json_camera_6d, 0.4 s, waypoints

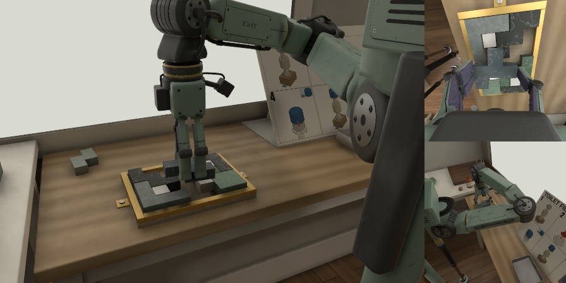R -47 31 584, 0 91 41, -30 -39 87, 82. Base. Camera 344, 0 -91 -41
{"arm": {"position": [-0.047, 0.031, 0.584], "rotation": [-0.953, 0.125, -0.275, -0.302, -0.392, 0.869], "gripper": 0.082}, "base": [0.000, 0.000, 0.000]}

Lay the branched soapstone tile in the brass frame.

{"arm": {"position": [-0.041, 0.046, 0.586], "rotation": [-0.914, 0.168, -0.369, -0.405, -0.375, 0.834], "gripper": 0.072}, "base": [0.000, -0.001, 0.000]}
